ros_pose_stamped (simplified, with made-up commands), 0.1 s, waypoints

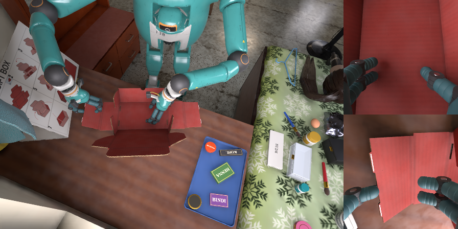R 527 -327 46, -2 20 -98, -9 97 21, 52, tips 0 -39 131, 12 30 131, -12 30 131. L 506 -68 22, 7 -48 -87, -100 -3 -6, 64, tips 0 39 145, 12 -42 147, -12 -42 145. Base. Camera 966 -8 796, -51 4 -86, -3 100 6
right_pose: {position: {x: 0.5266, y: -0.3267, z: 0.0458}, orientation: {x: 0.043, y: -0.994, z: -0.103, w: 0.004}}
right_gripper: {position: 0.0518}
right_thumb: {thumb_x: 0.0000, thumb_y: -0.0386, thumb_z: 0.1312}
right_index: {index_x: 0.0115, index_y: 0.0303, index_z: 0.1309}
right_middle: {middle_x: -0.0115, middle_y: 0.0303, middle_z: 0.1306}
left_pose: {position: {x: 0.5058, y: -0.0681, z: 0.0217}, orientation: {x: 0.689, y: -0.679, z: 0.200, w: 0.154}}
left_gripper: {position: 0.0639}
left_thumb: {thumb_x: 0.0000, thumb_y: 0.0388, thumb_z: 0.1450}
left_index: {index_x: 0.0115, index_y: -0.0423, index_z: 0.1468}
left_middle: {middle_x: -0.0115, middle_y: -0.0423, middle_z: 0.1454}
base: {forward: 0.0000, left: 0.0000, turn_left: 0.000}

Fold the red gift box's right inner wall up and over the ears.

right_pose: {position: {x: 0.5256, y: -0.3012, z: 0.0600}, orientation: {x: 0.047, y: -0.988, z: -0.150, w: 0.008}}
right_gripper: {position: 0.0403}
right_thumb: {thumb_x: 0.0000, thumb_y: -0.0276, thumb_z: 0.1285}
right_index: {index_x: 0.0115, index_y: 0.0304, index_z: 0.1309}
right_middle: {middle_x: -0.0115, middle_y: 0.0302, middle_z: 0.1307}
left_pose: {position: {x: 0.5035, y: -0.0671, z: 0.0087}, orientation: {x: 0.692, y: -0.678, z: 0.192, w: 0.157}}
left_gripper: {position: 0.0676}
left_thumb: {thumb_x: 0.0000, thumb_y: 0.0428, thumb_z: 0.1458}
left_index: {index_x: 0.0115, index_y: -0.0420, index_z: 0.1468}
left_middle: {middle_x: -0.0115, middle_y: -0.0426, middle_z: 0.1465}
base: {forward: -0.0001, left: 0.0000, turn_left: 0.000}
